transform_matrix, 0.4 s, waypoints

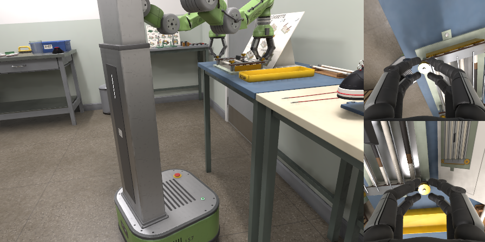R 551 -83 890, 0 0 -100, 91 -42 0, 14, tips 18 -14 147, 18 16 146, -18 16 146, -18 -16 146. L 485 187 891, 0 0 -100, 77 -64 0, 14, tips 18 15 147, 18 -15 147, -18 -15 147, -18 15 147. Base. Camera -434 -1000 1055, 46 82 -35, 86 -51 -6
right matrix: 0.423 0.906 0.004 0.551 0.906 -0.423 0.002 -0.083 0.003 0.002 -1.000 0.890; gripper: 0.014; thumb: 0.018 -0.014 0.147; index: 0.018 0.016 0.146; middle: -0.018 0.016 0.146; ring: -0.018 -0.016 0.146
left matrix: 0.637 0.771 0.004 0.485 0.771 -0.637 0.001 0.187 0.003 0.002 -1.000 0.891; gripper: 0.014; thumb: 0.018 0.015 0.147; index: 0.018 -0.015 0.147; middle: -0.018 -0.015 0.147; ring: -0.018 0.015 0.147
base: 0.000 0.000 0.000

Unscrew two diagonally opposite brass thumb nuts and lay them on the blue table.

right matrix: 0.423 0.906 0.003 0.551 0.906 -0.423 0.003 -0.083 0.004 0.001 -1.000 0.888; gripper: 0.001; thumb: 0.018 -0.006 0.147; index: 0.018 0.010 0.146; middle: -0.018 0.010 0.146; ring: -0.018 -0.010 0.146
left matrix: 0.638 0.770 0.005 0.485 0.770 -0.638 0.002 0.188 0.005 0.003 -1.000 0.888; gripper: 0.000; thumb: 0.018 0.007 0.147; index: 0.018 -0.006 0.147; middle: -0.018 -0.005 0.147; ring: -0.018 0.005 0.147
